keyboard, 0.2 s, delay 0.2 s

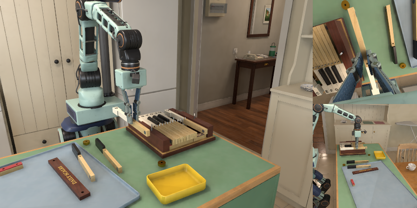R -89 336 827, 0 100 1, -84 1 -54, 12. Base. Camera 472, 0 32 95, 100 0 0

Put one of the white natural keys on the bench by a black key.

> a12 f38 s8 x12
